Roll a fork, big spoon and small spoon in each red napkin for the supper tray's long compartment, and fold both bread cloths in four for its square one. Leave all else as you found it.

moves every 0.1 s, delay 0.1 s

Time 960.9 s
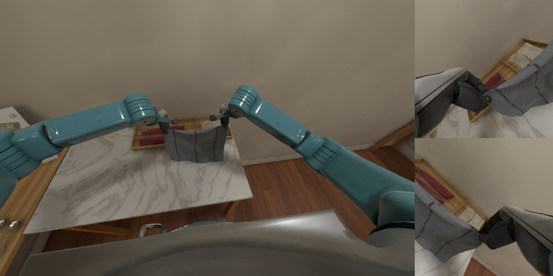C552 R518608354500600495486505599000t512547621i519554624m504556625e583580299 L455608346501600494514494401000t518455622i522444626m505450622e397556283

R500484502 L500484502
R500491501 L500490502
R499495501
hold
R500500500 L500500500
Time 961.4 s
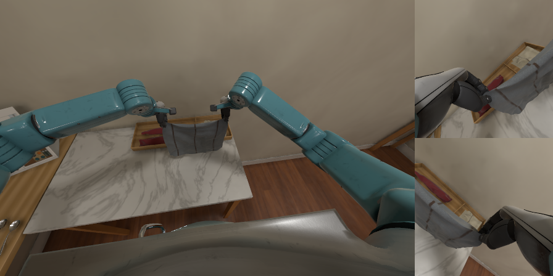C552 R518602355500600495486505599000t512547621i519554624m504556625e582578301 L455602347501600494514494401000t518455622i522444626m505450622e397553284

hold
hold
hold
hold
hold
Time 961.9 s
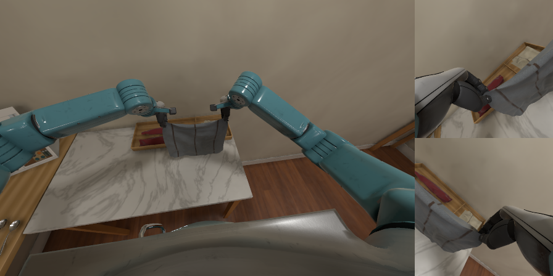C552 R518602355500600495486505599000t512547621i519554624m504556625e582578301 L455602347501600494514494401000t518455622i522444626m505450622e397553284

hold
hold
hold
hold
hold
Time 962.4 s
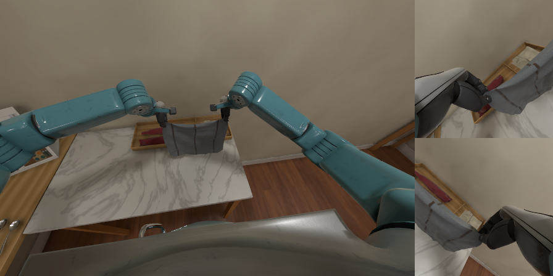C552 R518602355500600495486505599000t512547621i519554624m504556625e582578301 L455602347501600494514494401000t518455622i522444626m505450622e397553284

hold
hold
hold
hold
hold
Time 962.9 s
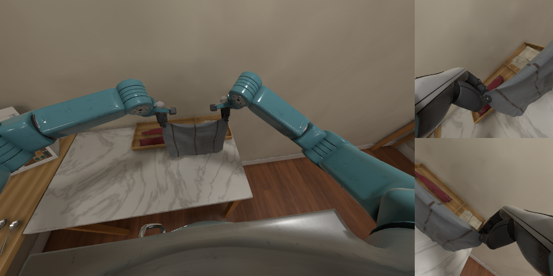C552 R518602355500600495486505599000t512547621i519554624m504556625e582578301 L455602347501600494514494401000t518455622i522444626m505450622e397553284

hold
hold
hold
hold
hold
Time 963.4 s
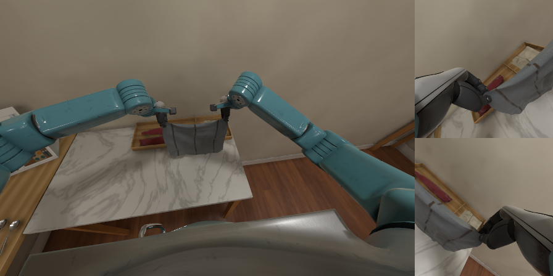C552 R518602355500600495486505599000t512547621i519554624m504556625e582578301 L455602347501600494514494401000t518455622i522444626m505450622e397553284

hold
hold
hold
hold
hold
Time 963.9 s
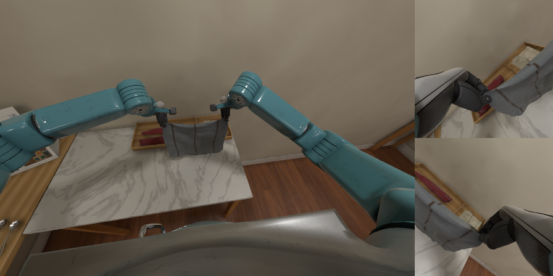C552 R518602355500600495486505599000t512547621i519554624m504556625e582578301 L455602347501600494514494401000t518455622i522444626m505450622e397553284

R500502506502500500500 L499502506502500500500
R499504513504500500500 L498504513504500501500
R498506517505499501500 L497506516506500501500
R499509513507499501500 L498509512507500501500
R502523488508500501500 L501523488508500501500
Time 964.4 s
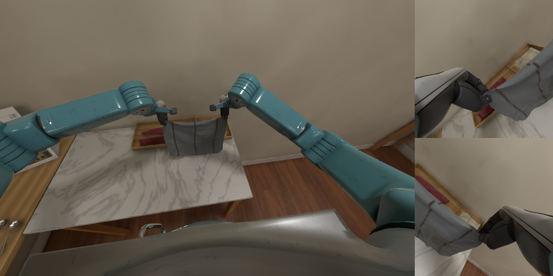C552 R518603360500600499486500599000t512547621i519554624m504556625e581578301 L454603351500600499514499401000t518455622i522444626m505450622e398554284

R505537462509500501500 L505537462509500501500
R507543448509500501500 L506543448509500501500i497524488e488529477
R507542447508500501500 L507542447508500501500e492529477
R506542450506500501500 L507542450506500501500e496529478
R506543453504500501500 L506543453504500500500e500529479
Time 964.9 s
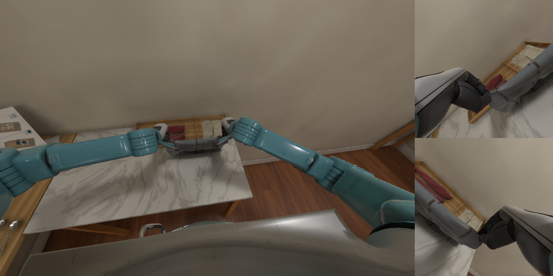C552 R520621343498599515486485598000t512547621i519554624m504556625e592590285 L457621335498599515514515402000t518455622i521444626m505450622e393567275

R506541458 L506541457502500500500e502526481
R505538463 L505537462e504523483
R504532471i501481491 L504531471499500500500e504517487
R503526479498500500500 L502526480498500500500e504513491
R501516488 L501517488e503508494
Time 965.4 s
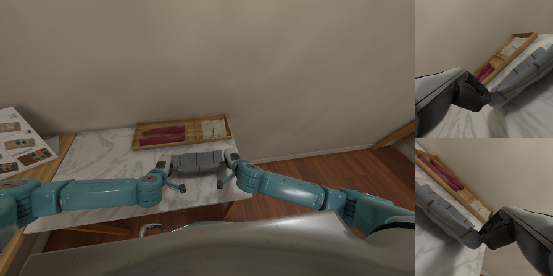C552 R523641322497598519486481597000t512547622i519554624m504556626e598596267 L460641313497598518514518403000t517455622i521444626m505450622e394579266

R501508494 L501509494
R500503498
L500501499
hold
hold
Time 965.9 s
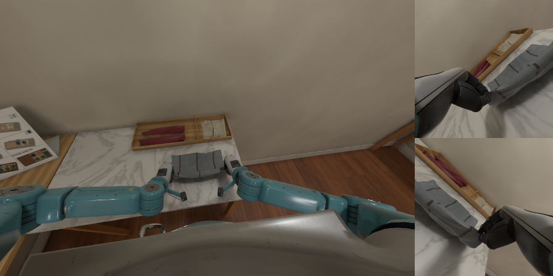C552 R524646318497599517486483598000t513547622i521554624m504556626e599597265 L460646310497599517513517402000t517455622i521444626m505450622e395582264

hold
R499500503 L500500502
R499500505499500500500 L499500505499500500500
R498501509497500499500 L498501510497500500500
R497502513496500499500 L497502513496500499500
R497503515496500499500 L496502515496500499500
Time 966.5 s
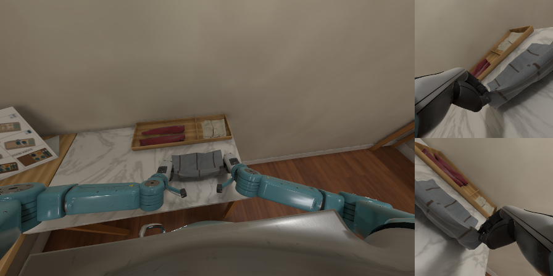C552 R523646322498599513486486598000t513547622i521554624m504556626e597597267 L459647313498599513514513402000t517455622i521444626m505450622e395581265

R497503515496500500500 L496503516496500499500
R496505515496500500500 L497505515496500500500
R497507516496500500500e492498514 L497507515496500500500e503495508
R497509515496500499500 L496509516496500499500e504495508
R497510515496500499500 L497510515496500499500e504497507
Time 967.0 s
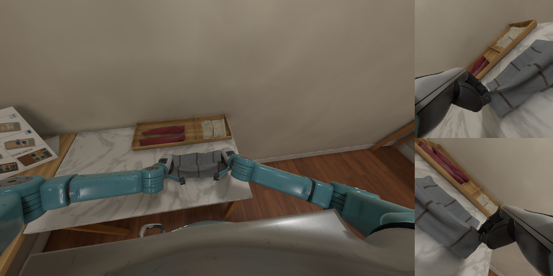C552 R521649329499600507486493599000t513547622i521554624m504556626e593596272 L458649320499600506514507401000t517455622i521444626m505450622e396579268

R497510515496500500500 L497510515496500499500e505498507
R497510514496500500500 L497510514496500499500
R497510514496500500500 L497510514497500500500
R498511512497500499500 L498511512497500500500
R498510511498500500500 L498511511
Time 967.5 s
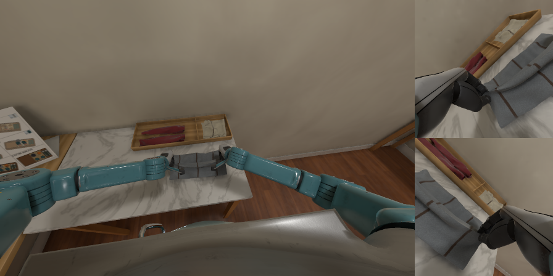C552 R519655337500600499486501599000t513547622i521554624m504556626e587596279 L456656328500600499514499401000t517455622i521444626m505450622e400578272

R499511510498500500500 L498511511498500499500
R498511511498500500500 L498511511498500500500
R498511511 L498511511498500500500
R499510510499500500500 L499510509
R499510508 L499509507
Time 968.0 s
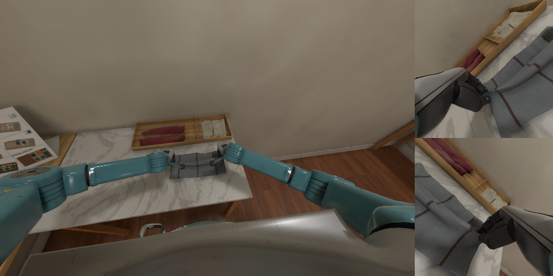C552 R518661342500600495486505599000t513547622i521554624m504556626e582596281 L455661333501600495514495401000t517455622i521444626m505450622e404579274

R499509506 L499508506
R499508505 L499508505
R499507504501500500500 L499508504
R500506504 L500507504501500500500
R500505503501500500500 L500505503
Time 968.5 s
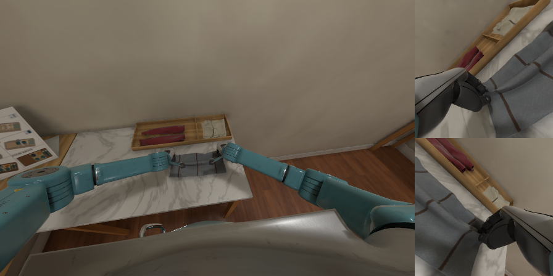C552 R518665345500600496486504599000t513547622i521554624m504556626e580597282 L455665336501600495514495401000t517455622i521444626m505450622e406581275

R500503502 L499503502
L500501501
hold
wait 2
R500501500501500500500 L500500499501500500500
R499501500 L500500497
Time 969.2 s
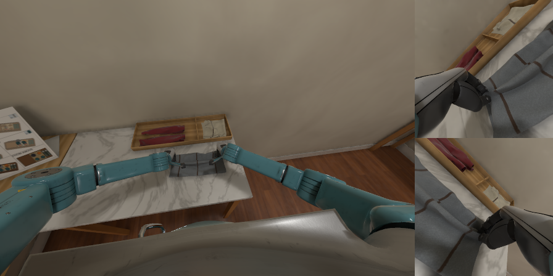C552 R518666346500600496486504599000t513547622i521554624m504556626e579597282 L455666337501600496514496401000t517455622i521444626m505450622e407582275

R499501499502500500500 L501500495502500500500
R499501500 L502500495502500500500
R500502500502500500500 L501502496502500501500
R500502501 L500503497
R500503501 L501504498501500500500
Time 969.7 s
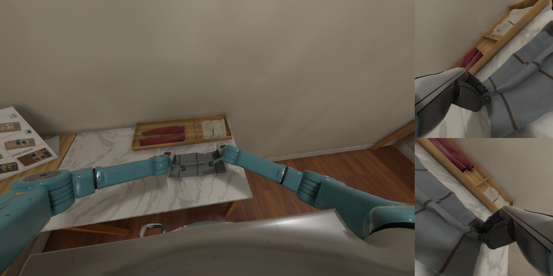C552 R518667346500600500486500599000t513547622i521554624m504556626e579598281 L455667335500600499514499401000t517455622i521444626m505450622e406583273

R500503501 L501504499e501499502
R500503501501500500500 L500504500e501499502
Lt502475487
R500503501499500500500t505518492i499486494m500491496 L500502501t501482492i499519492m499502499
R500503502t503502499i499496498m500497498 L499503503499500500500t499497499i500507497m499496502
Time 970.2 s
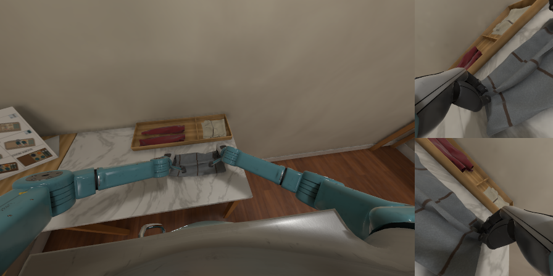C552 R517668346500600501486499599000t513547622i521554624m504556626e578598281 L455668335500600500514500401000t517455622i521444626m505450622e407583273

R500502503t502490503i499503501m500502500 L499503503t498510502i500498499m499491503
Rt503489503i499504501 L499503503t497510502i500499499m500492503
R500501502t503486503i500506501m500504500 L499502502t498515503i500494500m500490502
R500501502t502490501 L499501502t499508502m500495501
R500501502t501489500i500506500m500506500 L499502503t500509501i500490501m500491501
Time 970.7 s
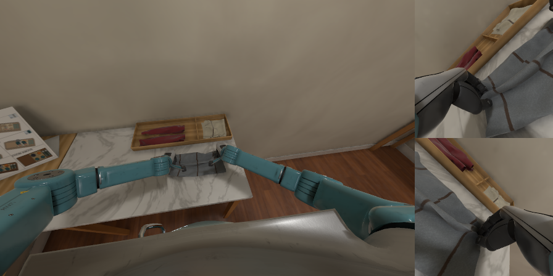C552 R517668347500600500486500599006t515537624i521558625m504558625e577598282 L455668336500600500514500401007t515464624i521443625m504442625e407583274

R500501502t501492500m500502500 L499502503t500505500i500494500m500495500
R499501502t501491500i500506500m500503500 L499502502t500509500i500491500m500491501
R499501502t500492500i500507500m500504500 L499502502t500506500i501494500m500494501
R499501502 L499502502t500509500i501492500m500491501
R500501502t500495500i500506500m500505500 L499502503t500508499i500493500m500492500
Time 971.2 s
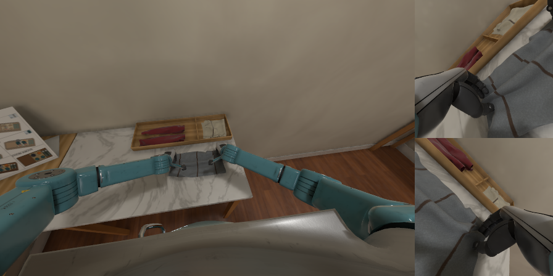C552 R517668349500600500486500599026t516524624i521567625m504564625e577597282 L455668338500600500514500401027t515474624i521431625m504433625e408583275

R500501502t500497500m500504500 L499502503t501508499i500493500m500491500
R500501502i500504500m500501500 L499502503t501508499i500493500m500491500
R500501503t499502500i500499500m500502500 L499502502t500502500m500493500
Rt499505500m500499500 L499502502t500499500i500495500
R500501502t500510499i500495500m500498500 L500502503t500496501i499501501m500500501
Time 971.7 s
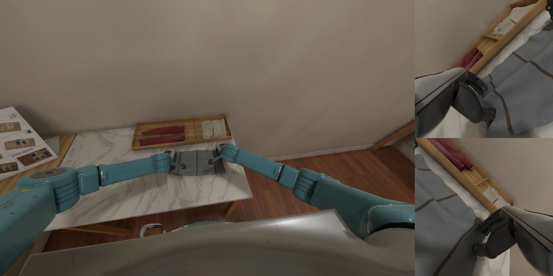C552 R517668350500600500486500599033t516521624i521571625m504567625e576597283 L454668339500600500514500401046t515484623i522423625m504423624e408583275

R500501502t501511498i500495499m500497499 L500501503t500493500i499504500m500502500
R499501503t500505499i500497500m500499500 L499502503t500496500i500503500
Rt500497500i500502500m500503500 L499502503t500503500i500499500m500499500
R500500502t499489502i500508501m500508501 L499502502t500508501i500496501m500496501
R500500503t499492502i500505501m500505501 L499502502t500506501m500497501
